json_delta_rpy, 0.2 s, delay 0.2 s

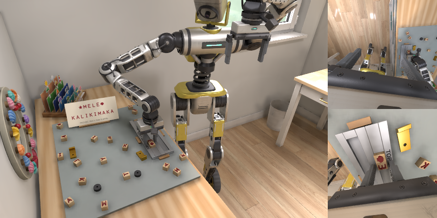R 316 -335 46, -8 -3 -100, 30 -96 0, 38. L 442 -14 475, 0 0 -100, 0 -100 0, 110. Base. Camera 1157 -405 766, -83 13 -54, 15 99 0

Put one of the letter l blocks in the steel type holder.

{"right": {"position": {"x": 4.1, "y": -16.8, "z": 9.3}, "rotation": {"roll": -0.4, "pitch": 0.6, "yaw": 1.5}, "grip": 0.37}}
